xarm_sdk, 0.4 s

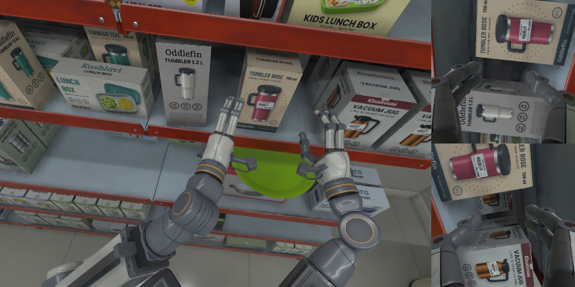R 707 77 480, 55 83 5, 6 -10 99, 69, tips 0 -44 146, 12 42 147, -12 42 146. L 568 212 487, 85 52 4, 6 -1 -100, 69, tips 0 43 145, 12 -43 146, -12 -42 147. Camera 274 -25 869, 43 42 -80, 77 -64 8
right.set_servo_cartesian([706.7, 77.2, 479.8, 87.0, -6.2, 147.0])
right.set_gripper_position(463)
right.move_thumb(0.0, -44.0, 145.9)
right.move_index(11.5, 41.7, 146.9)
right.move_middle(-11.5, 42.0, 146.4)
left.set_servo_cartesian([568.1, 212.0, 486.6, -87.4, -2.5, -58.6])
left.set_gripper_position(462)
left.move_thumb(0.0, 43.5, 145.5)
left.move_index(11.5, -42.6, 146.3)
left.move_middle(-11.5, -41.8, 146.8)

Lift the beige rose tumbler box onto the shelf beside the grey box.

right.set_servo_cartesian([702.5, 72.9, 480.4, 87.1, -6.1, 147.0])
right.move_thumb(0.0, -44.2, 145.8)
right.move_index(11.5, 41.6, 146.8)
right.move_middle(-11.5, 42.3, 146.5)
left.set_servo_cartesian([566.4, 210.4, 487.1, -87.4, -2.6, -58.6])
left.set_gripper_position(464)
left.move_thumb(0.0, 43.1, 145.5)
left.move_index(11.5, -42.0, 146.8)
left.move_middle(-11.5, -41.6, 146.8)
